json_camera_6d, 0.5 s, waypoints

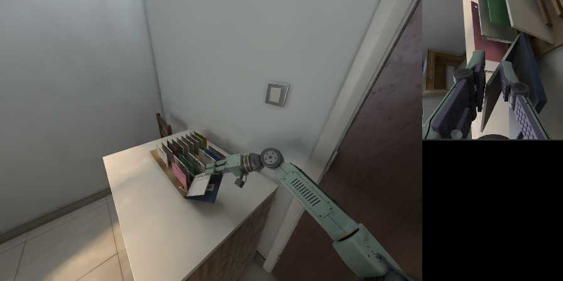R 1 126 595, -85 26 47, 52 58 63, 17. Base. Camera 553, 0 -86 -50
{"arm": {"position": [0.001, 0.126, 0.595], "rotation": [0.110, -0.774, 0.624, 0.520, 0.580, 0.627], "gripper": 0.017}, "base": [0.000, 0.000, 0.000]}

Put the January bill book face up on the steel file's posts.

{"arm": {"position": [-0.115, 0.049, 0.655], "rotation": [-0.141, -0.941, 0.309, 0.739, 0.107, 0.665], "gripper": 0.014}, "base": [0.000, 0.000, 0.001]}
